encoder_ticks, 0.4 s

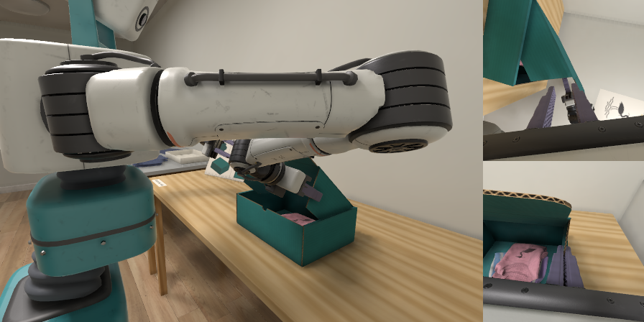R joints 93 39 -113 130 -163 82 109, 534 -136 185, 87 1 -50, -1 -100 -4, 2. L joints 88 70 -105 88 -5 59 8, 500 209 254, 19 -96 -21, 39 -13 91, 34. Torso joints 380. Base. Camera 36 -558 405, 52 83 -20, 85 -53 0
3109,2497,758,3529,192,2983,3288,2,3052,2848,853,3054,1997,2716,2144,34,380,0,0,2048

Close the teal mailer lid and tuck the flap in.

3108,2497,759,3527,192,2983,3290,4,3023,2782,861,2940,2080,2851,2224,34,380,0,0,2048
